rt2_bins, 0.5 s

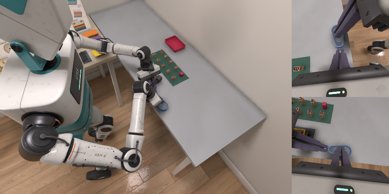R 503 40 42, 46 19 -87, 38 -93 0, 7. L 476 109 17, 19 -47 -86, -93 -38 1, 7. Base. Camera 344 -427 866, 8 52 -85, 99 -14 0

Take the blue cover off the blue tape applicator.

0 128 128 138 128 128 128 255 128 128 128 128 128 128 255 128 128 128
